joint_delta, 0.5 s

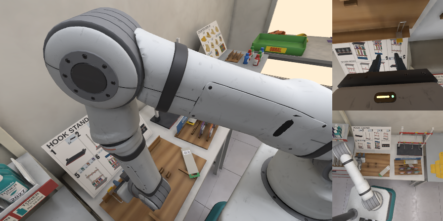R joints -40 60 128 30 -63 4, 513 251 849, 82 11 -56, -13 99 -1, 38. Torso joints 607. Base. Camera 155 319 1415, 56 -53 -64, -73 -67 -8

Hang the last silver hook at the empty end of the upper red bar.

R447559417558518491500 B500500500
